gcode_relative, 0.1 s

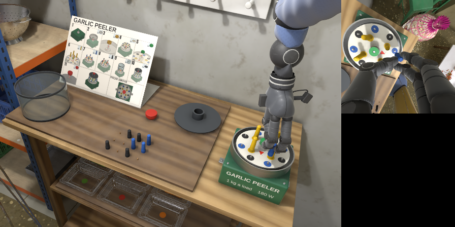R 742 -517 203, -6 -20 -98, -70 -69 19, 0, tips 0 -10 175, 15 14 178, -15 -3 172. Camera 114 -702 752, 57 53 -63, 72 -69 7

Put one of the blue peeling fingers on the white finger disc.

G91 G1 X3.2 Y-0.3 Z-9.2 A-0.8 B0.7 C-0.1 S0.0
